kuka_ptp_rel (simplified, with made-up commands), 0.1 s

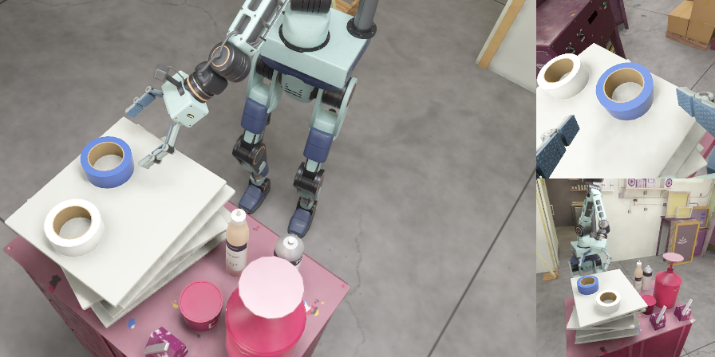R joints -25 23 -29 107 -60 26 96, 644 -137 288, 56 -53 -64, -69 -72 -1, 138. Torso joints 436. Camera 1181 398 1259, -51 -20 -84, -46 88 7

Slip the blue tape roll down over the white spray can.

PTP_REL {A1 0.96, A2 1.68, A3 -0.14, A4 -0.98, A5 -0.02, A6 -1.29, A7 0.20}
